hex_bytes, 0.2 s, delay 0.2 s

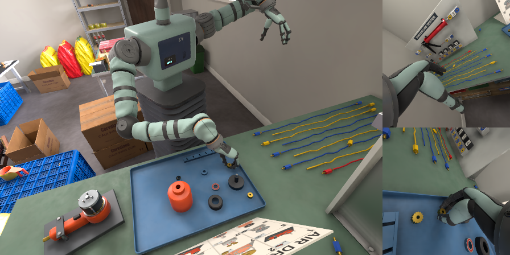R 90 592 469, 0 100 0, 89 0 -47, 10, tips 13 28 104, 20 51 105, 6 50 105. L 310 247 814, 0 100 0, -68 0 74, 81, tips 13 10 103, 18 -89 104, 3 -90 105. Base. Camera 609, -6 64 77, 100 10 0

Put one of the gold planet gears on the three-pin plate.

80380167A7F57FC837FFF800800800800800800800800800800800800800800800000800800800800800800800800800800800800
